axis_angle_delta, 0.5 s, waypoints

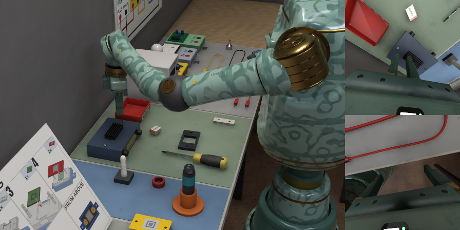R 148 -368 -8, 0 0 -100, 0 -100 0, 110. L 570 47 102, 0 0 -100, -43 91 0, 20. Base. Camera 56 1288 900, 23 -82 -52, -96 -27 1

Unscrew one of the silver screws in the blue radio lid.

left position: -0.1 -1.5 -1.9; rotation: 0.00 0.00 -1.00 61.1
base: 0.0 0.0 0.0
